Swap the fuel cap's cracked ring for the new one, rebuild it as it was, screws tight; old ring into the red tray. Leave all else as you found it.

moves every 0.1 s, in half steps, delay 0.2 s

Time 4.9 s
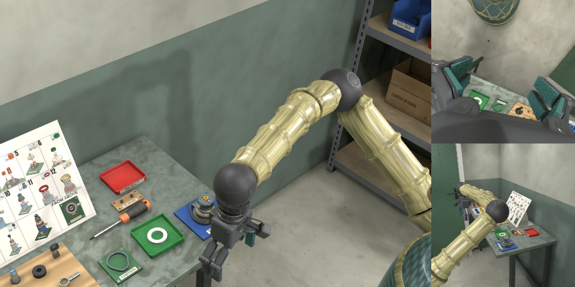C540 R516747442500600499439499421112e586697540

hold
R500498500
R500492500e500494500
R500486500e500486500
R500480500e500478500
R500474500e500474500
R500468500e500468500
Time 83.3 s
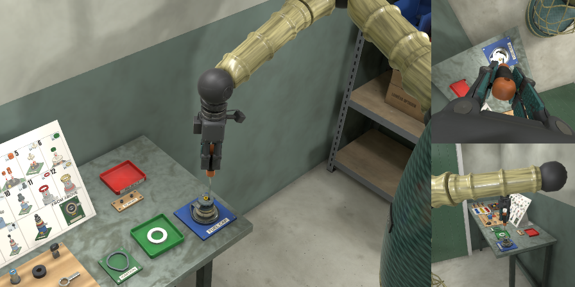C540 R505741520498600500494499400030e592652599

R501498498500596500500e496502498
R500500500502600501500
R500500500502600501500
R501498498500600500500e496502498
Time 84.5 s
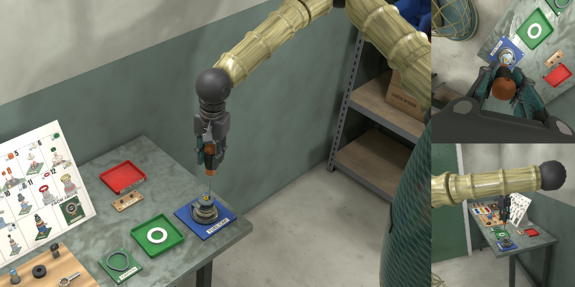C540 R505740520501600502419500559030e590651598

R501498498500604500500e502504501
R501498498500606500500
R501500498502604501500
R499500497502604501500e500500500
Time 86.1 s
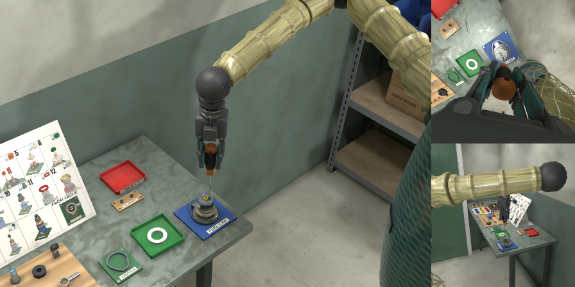C540 R505742520501600498600499492030e591652598

R501502498498412499500e496502498
R501502498498402499500
R501502498498398499500e496502498
R501502498498398499500
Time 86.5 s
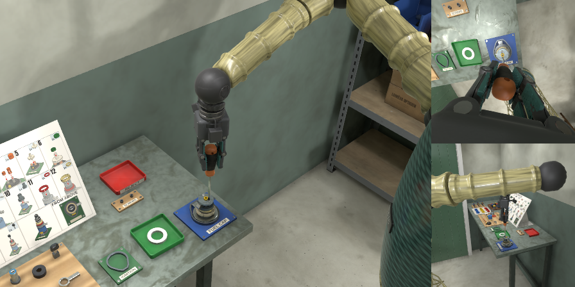C540 R505741519502600498591499542030e590652598

R501502498498398499500e496502498
R500502500498396499500
R500502500498394499500e501504503
R500502500498394499500
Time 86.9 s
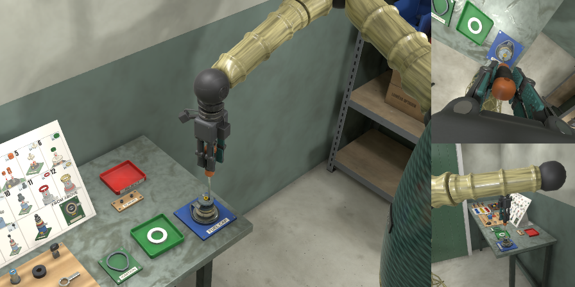C540 R505741520503600500537499593030e590652598

R501502498500392500500
R501502498500394500500e500502500
R500502500500396500500
R500502500498398499500
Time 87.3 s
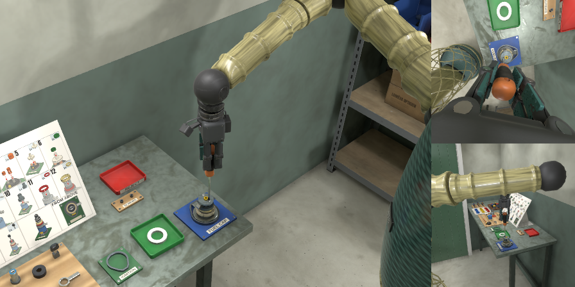C540 R505741520502600502458499591030e589652598

R500502500498400499500e504500502
R500502500500400500500
R498502499501400498500e503504503
R498502499501398498500
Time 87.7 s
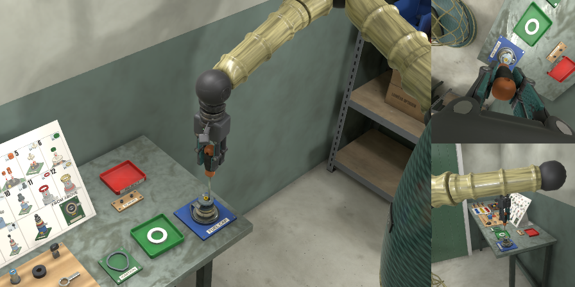C540 R505741520500600502407499537030e590652598

R500502500498398499500
R500502500498400499500
R501502498500400500500e504506502
R499502497501400498500
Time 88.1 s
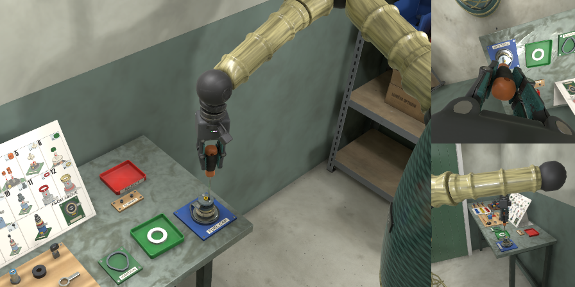C540 R505741520499600502407499462030e591651598

R498502499499400497500
R500502500498398499500
R501504498500400500500e504502502
R501504498500412500500
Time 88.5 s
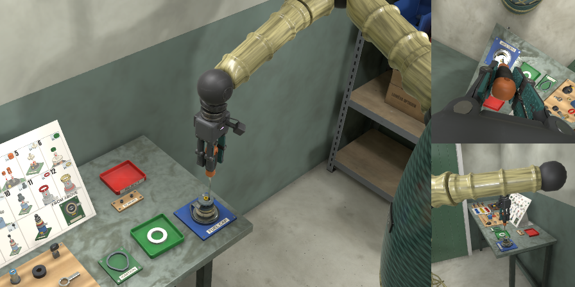C540 R505741520498600500459500409030e592651598

R498504499500450500500
R498504499498484499500
R500504500500498500500
hold
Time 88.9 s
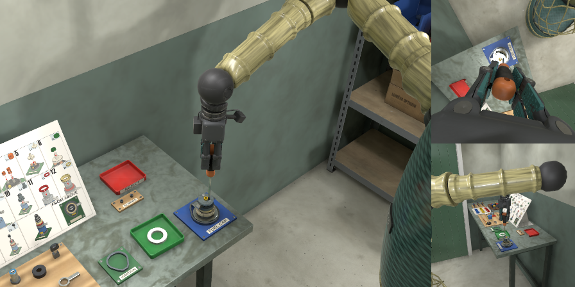C540 R505741520498600499508500400030e592651598

R500500500500506500500
R500494500500520500500
R500490500500542500500
R501490498500570500500e500502500
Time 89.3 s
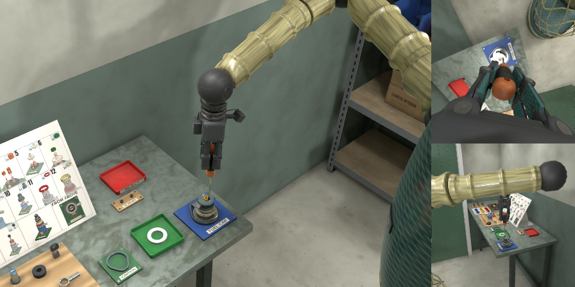C540 R505741520498600499502499400030e592651598

R501494498500590500500e496506498
R501498498502600501500
R500500500502600501500
R500500500500600500500
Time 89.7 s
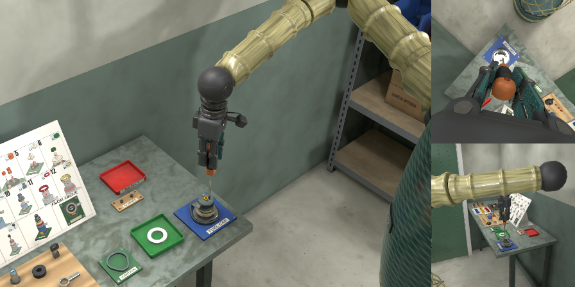C540 R505740520498600500452500413030e592651598

R501498498500600500500e496502498
R501498498502600501500
R501500498502600501500
R501498498500600500500e496502498
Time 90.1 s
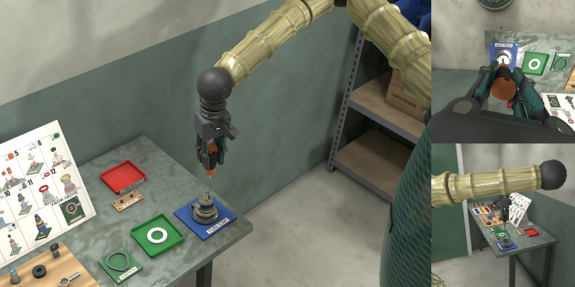C540 R505740520499600502405500470030e591651598

R501498498500600500500
R501500498502600501500
R501498498502600501500e498500499
R501498498500602500500
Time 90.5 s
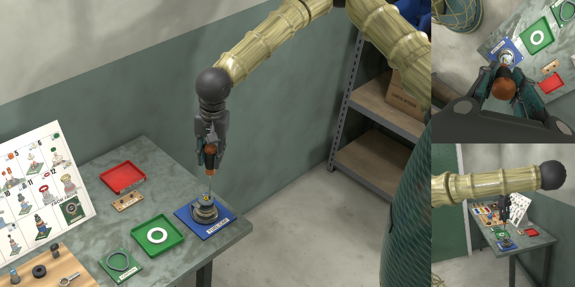C540 R505740520501600502410500544030e590651598

R501500498499602502500
R501498498502604501500e500502500
R502498496502606501500
R499500497502604501500
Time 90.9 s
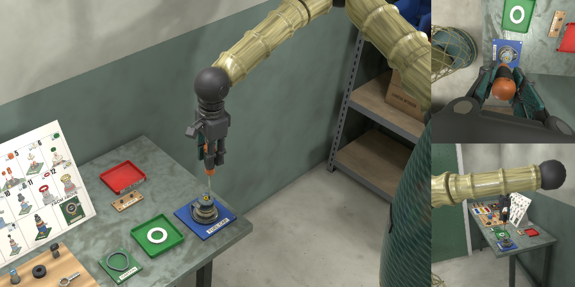C540 R505740520502600501466500594030e590651598

R499498497500604500500e502500501
R501498498500602500500
R501500498502600501500e507504505
R501500498502600501500
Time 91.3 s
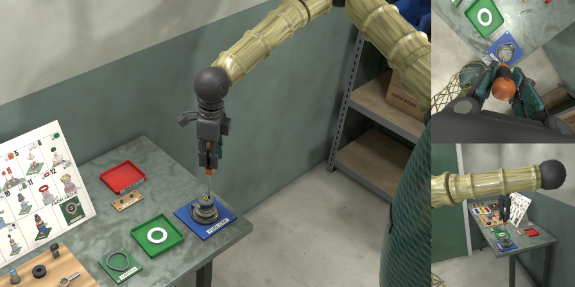C540 R505740520503600499543499590030e590651598

R499500497500602500500
R498498499500600500500
R500498500502592501500e504506502
R501500498502570501500
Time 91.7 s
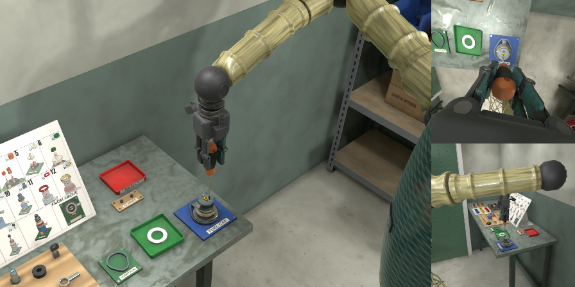C540 R505740519502600498596499527030e591651598

R501504498500544500500
R500506500500520500500
R501508498500496500500
R501504498500460500500
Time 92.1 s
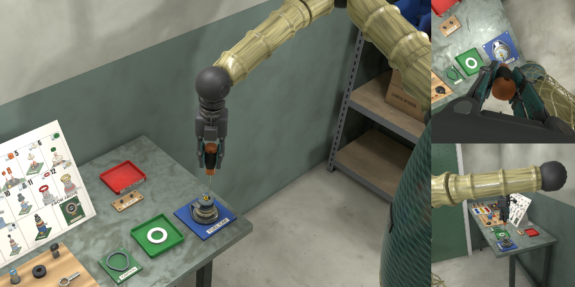C540 R505741520501600498600499491030e591652598

R501502498500430500500
R501502498498412499500
R501502498498402499500e496504498
R501502498498400499500
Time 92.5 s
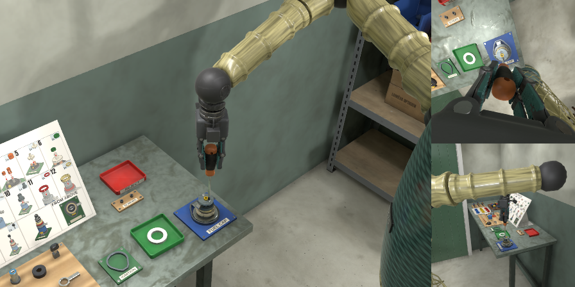C540 R505741519501600498596499526030e591651598

R501502498498398499500
R501502498498398499500
R501502498498398499500e496504498
R500502500498398499500
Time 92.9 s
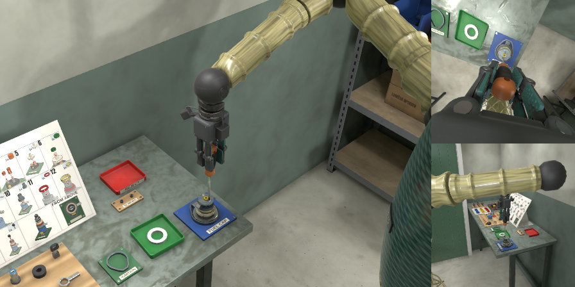C540 R505741520502600499552499585030e590651598

R502502501498396499500
R500502500498394499500e498506499
R501502498500394500500
R501502498500396500500
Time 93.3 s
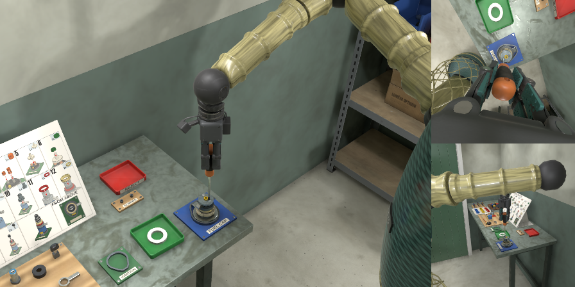C540 R505741520502600501478500597030e590651598

R500502500500398500500
R498502499499398497500e498500499
R498502499499400497500
R500502500500400500500
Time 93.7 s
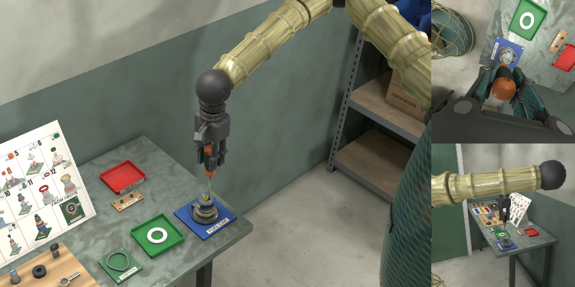C540 R505741520501600502416499554030e590651598

R501502498500400500500e507504505
R500502500500398500500
R498502499499400497500
R498502499499400497500
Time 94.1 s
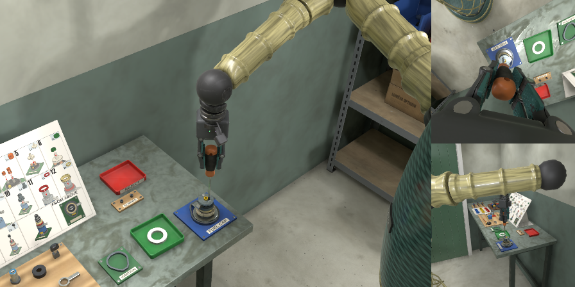C540 R505741520499600502404499471030e591651598

R501504498500400500500e506504502
R501504498500400500500
R500504500498400499500
R498504499498400499500e504504502
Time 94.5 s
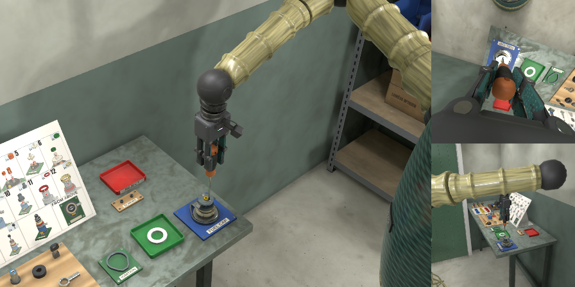C540 R505741520498600501442500418030e591651598

R499504497500412500500
R501504498500450500500
hold
hold
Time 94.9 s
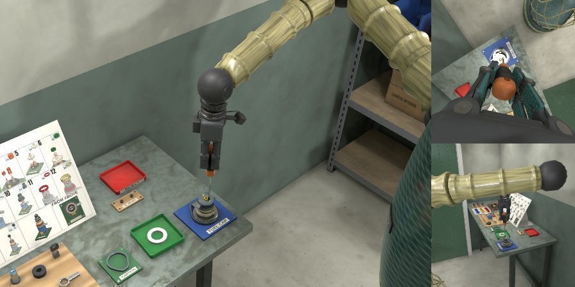C540 R505741520498600500508500400030e591651598

R500496500498516499500
R500490500500538500500
R500488500500566500500e502500501
R501494498500588500500e498502499
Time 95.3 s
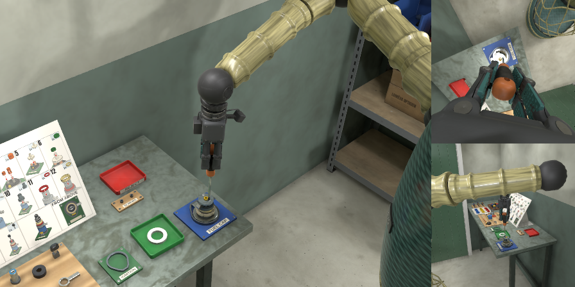C540 R505741520498600499500499400030e592651598

R501498498500598500500
R500500500502600501500
R500498500502600501500e494502498
R501498498500600500500
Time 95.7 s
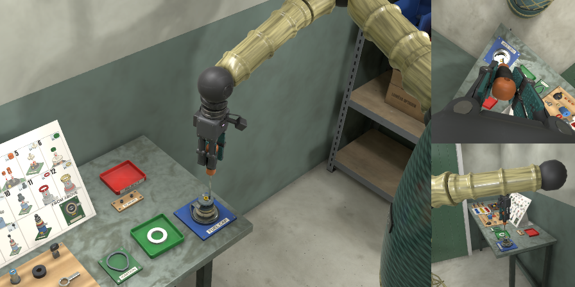C540 R505740520498600501439499421030e591650598

R501498498500600500500
R501500498500600500500
R501500498502600501500e496500498
R501498498502600501500
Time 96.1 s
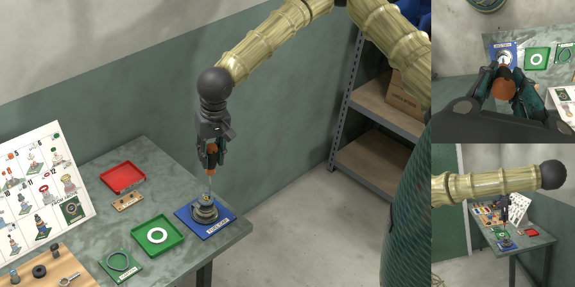C540 R505740520500600502401500485030e590650598

R501498498500600500500
R501498498500600500500e501504503
R501498498502600501500
R501500498502602501500
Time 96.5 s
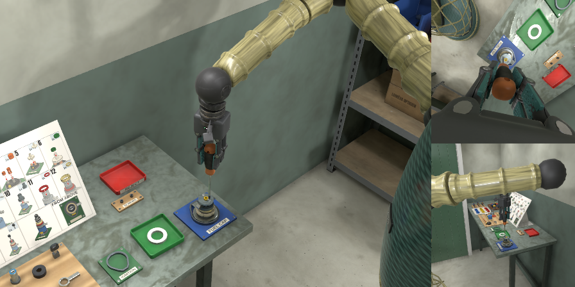C540 R505740520501600502418500557030e590650598

R499500497502604501500
R499498497500604500500e502504501
R501498498500600500500
R503500499502600501500
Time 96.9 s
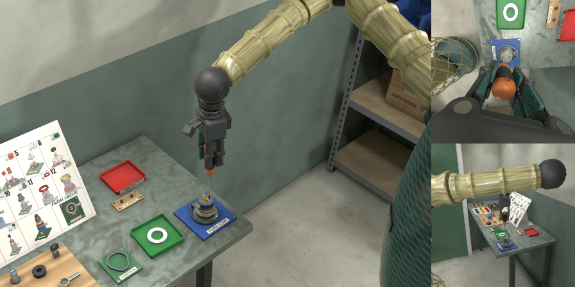C540 R505740520503600501482499598030e590650598

R501498498502600501500
R500498496502600501500e505504504
R499498497502600501500
R500500500500600500500
